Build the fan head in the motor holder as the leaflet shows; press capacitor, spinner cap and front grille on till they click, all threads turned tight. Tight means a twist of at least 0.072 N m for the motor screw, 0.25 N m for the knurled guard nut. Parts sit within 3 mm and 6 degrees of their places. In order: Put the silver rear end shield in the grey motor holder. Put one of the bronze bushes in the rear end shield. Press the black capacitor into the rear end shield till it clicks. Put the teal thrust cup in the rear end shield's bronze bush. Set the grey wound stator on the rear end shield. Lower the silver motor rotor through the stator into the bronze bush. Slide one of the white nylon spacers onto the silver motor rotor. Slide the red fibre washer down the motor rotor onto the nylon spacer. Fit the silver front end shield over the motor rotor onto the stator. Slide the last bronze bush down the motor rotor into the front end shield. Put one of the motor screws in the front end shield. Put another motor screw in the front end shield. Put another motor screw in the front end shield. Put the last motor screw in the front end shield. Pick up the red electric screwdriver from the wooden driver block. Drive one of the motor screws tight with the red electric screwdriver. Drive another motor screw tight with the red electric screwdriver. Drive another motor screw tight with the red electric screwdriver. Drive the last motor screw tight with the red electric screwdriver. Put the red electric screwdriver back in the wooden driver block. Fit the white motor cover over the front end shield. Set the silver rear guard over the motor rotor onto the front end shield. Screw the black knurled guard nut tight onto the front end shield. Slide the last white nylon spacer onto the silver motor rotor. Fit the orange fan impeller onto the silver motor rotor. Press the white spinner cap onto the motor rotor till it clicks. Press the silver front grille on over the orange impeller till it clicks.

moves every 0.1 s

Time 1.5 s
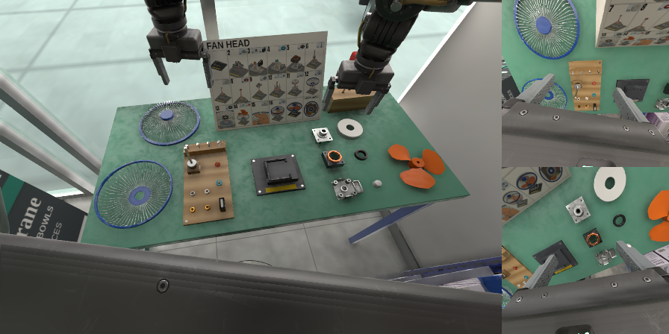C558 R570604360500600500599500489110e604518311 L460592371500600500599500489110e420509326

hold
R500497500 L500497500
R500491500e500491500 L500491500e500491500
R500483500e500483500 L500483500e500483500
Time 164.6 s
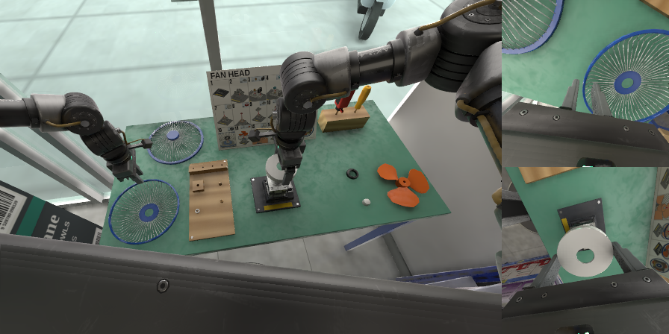C558 R526635330500600500484500599093e580540323 L406662336500600500531500405024e367557305

R498518499
R500525500
R500524500
R501518500
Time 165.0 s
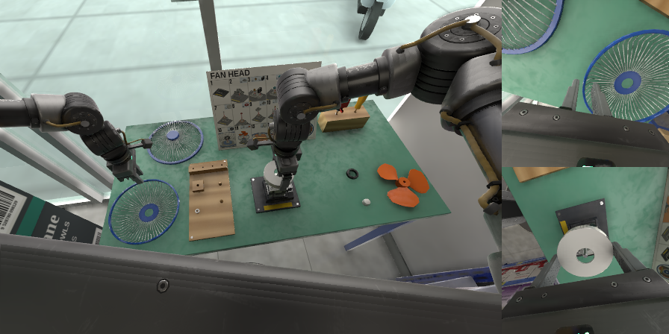C558 R525644330500600499485500599093e579547324 L406662336500600500531500405024e367557305

R500510500
hold
hold
hold
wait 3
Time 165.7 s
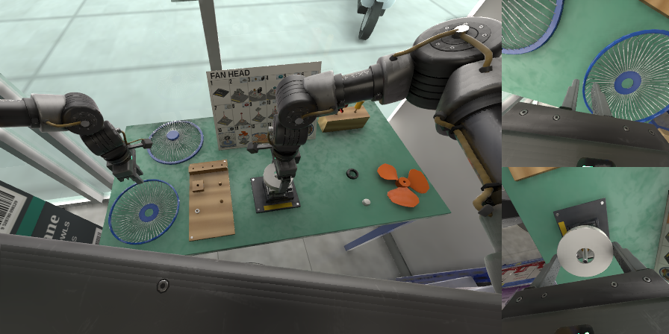C558 R525647330500600500484500599093e579549324 L406662336500600500531500405024e367557305

L500503500
R500502500 L499507500
R500505500 L499513501
R500508500 L499516501
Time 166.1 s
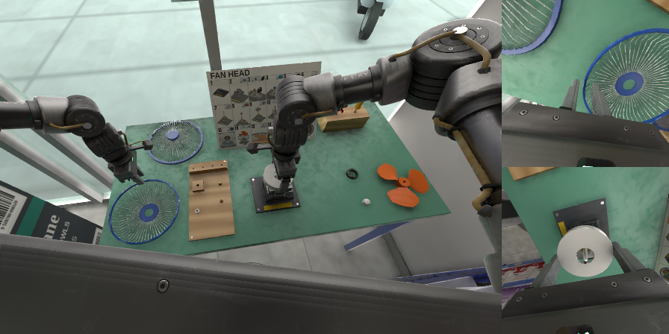C558 R525648330500600500485500599093e579550324 L405665336500600500531500405024e368558306

R500510500 L500513501
R500513499 L499508500
R500516499 L500503500
R500517499
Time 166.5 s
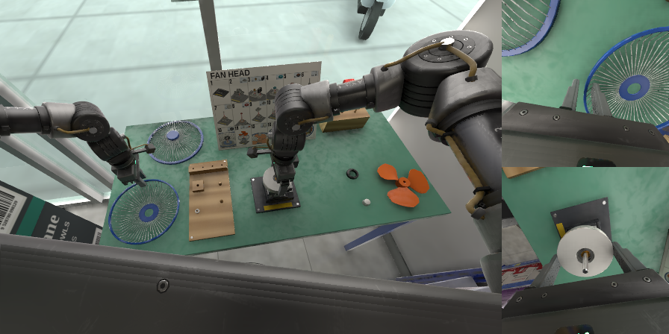C558 R525652330500600500484500599093e578554324 L405669337500600500531500405024e369561306

R500513500
R500508500
hold
hold
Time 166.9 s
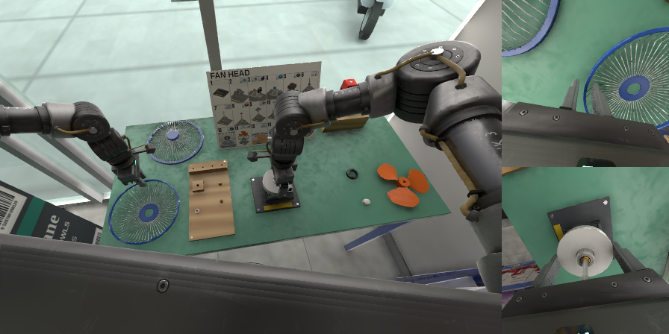C558 R525657330500600500484500599093e578557324 L405669337500600500531500405024e369561306

R500501499500500500517 L500500500500500500476
hold
hold
hold
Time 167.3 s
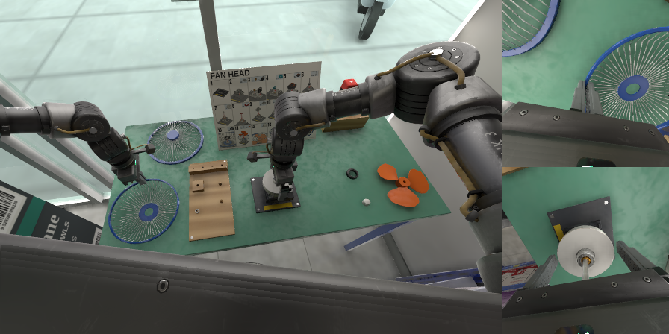C558 R525657330500600500485500599110e578557324 L405669337500600500531500405004e369561306

hold
hold
R500498500
R500493500 L500495500
R501486500e500486501 L500489500
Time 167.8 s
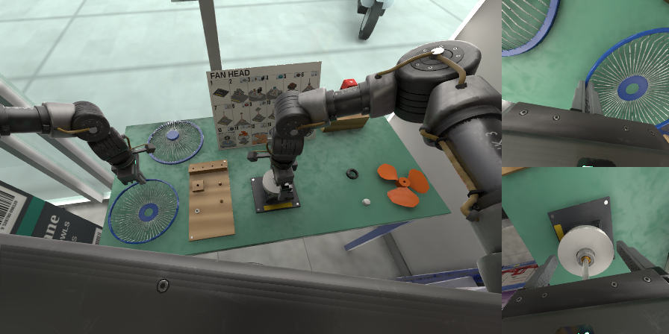C558 R525656330500600500485500599110e578556324 L405668336500600500531500405004e369560306

R501474500 L501481500
R500465500 L503476500
R500462500 L509474501
R501465500 L517476503499500500500e507486509
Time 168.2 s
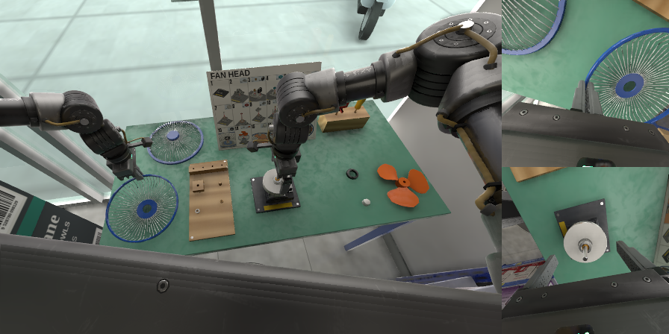C558 R525643330500600500484500599110e579547324 L407660337500600501531501405004e367556305

R502475500500499500500 L528476505e514487516
R504487501500496500460 L537477506e520486522
R508495502499491500460 L545477508499500499500
R513498504500484500460 L550476509
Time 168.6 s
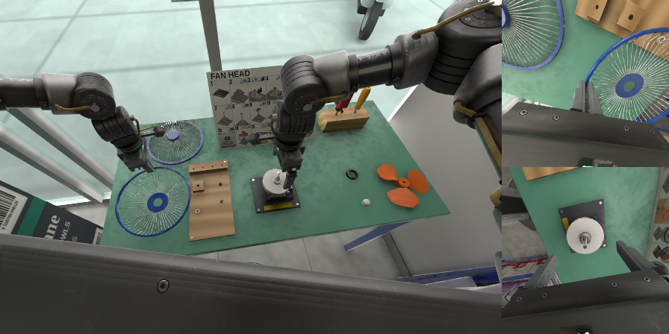C558 R527636330500600500478500598107e581541323 L421650340500600500531500405004e375551313

R520500505500476500460 L552476508498500500500
R527500506500470500465 L552476508
R532500507500464500500e523490494 L552476509e540485525
R534500508500461500500 L552476509499501499500e543483523
